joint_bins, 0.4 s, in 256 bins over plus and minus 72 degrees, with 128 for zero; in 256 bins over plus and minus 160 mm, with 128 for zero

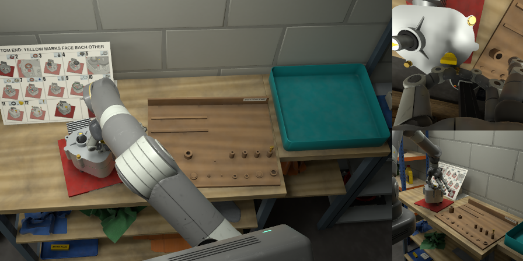R joints -48 47 -31 84 9 66 73, 622 292 168, 1 0 -100, 16 -99 0, 4, tips 0 -15 158, 30 114 165, 0 12 160, -30 113 166. Torso joints 864. Base. Camera -160 240 1441, 52 -15 -84, -21 -98 4

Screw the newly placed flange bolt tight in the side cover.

125 129 123 128 132 129 137 0 128 129 127 128 121 132 128 125 126 128 120 133 128 128 128 128
